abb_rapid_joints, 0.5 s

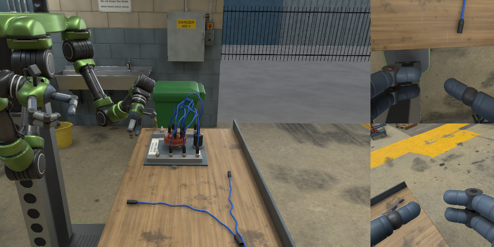R joints 80 33 130 -92 105 -88, 361 -630 512, 80 -44 -40, -51 -86 -8, 26, tips 0 -22 129, 12 21 130, -12 21 131. L joints -37 27 107 45 -105 149, 419 -164 256, -18 -11 -98, -8 -99 13, 26, tips 0 22 129, 12 -21 130, -12 -21 131. Torso joints 653. Base. Camera 656 -1263 750, -1 93 -36, 100 1 1
T_ROB_R: MoveAbsJ [80.2,33.3,129.9,-91.7,105.2,-88.3], vmax, fine, tool0;
T_ROB_R: g_MoveTo 25.7;
T_ROB_R: Set_thumb [0.0,-21.9,129.1];
T_ROB_R: Set_index [11.5,20.8,130.4];
T_ROB_R: Set_middle [-11.5,21.0,130.6];
T_ROB_L: MoveAbsJ [-36.9,27.0,106.7,45.3,-104.7,149.2], vmax, fine, tool0;
T_ROB_L: g_MoveTo 25.7;
T_ROB_L: Set_thumb [0.0,22.1,129.3];
T_ROB_L: Set_index [11.5,-20.6,130.2];
T_ROB_L: Set_middle [-11.5,-20.9,130.7];
Set_torso [652.8];
Set_base [0.0,0.0,0.0];

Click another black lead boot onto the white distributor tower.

T_ROB_R: MoveAbsJ [80.2,33.3,130.2,-91.7,105.2,-88.1], vmax, fine, tool0;
T_ROB_R: g_MoveTo 26.1;
T_ROB_R: Set_index [11.5,20.9,129.9];
T_ROB_R: Set_middle [-11.5,20.5,130.5];
T_ROB_L: MoveAbsJ [-36.8,26.9,106.8,45.4,-104.7,149.2], vmax, fine, tool0;
T_ROB_L: g_MoveTo 26.3;
T_ROB_L: Set_thumb [0.0,21.9,129.3];
T_ROB_L: Set_index [11.5,-20.9,130.3];
T_ROB_L: Set_middle [-11.5,-21.2,130.8];
Set_base [2.9,-103.8,0.1];
